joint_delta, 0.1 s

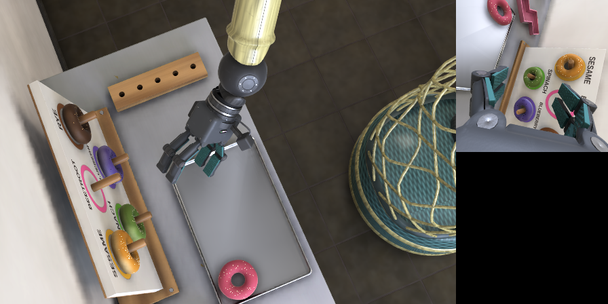R joints 127 22 27 111 3 18 -120, 830 -52 232, 63 43 -65, 70 7 72, 93. Torso joints 772. Camera 843 235 1428, -8 -24 -97, -95 32 0

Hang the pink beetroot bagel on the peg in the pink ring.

R493446509481581480555500
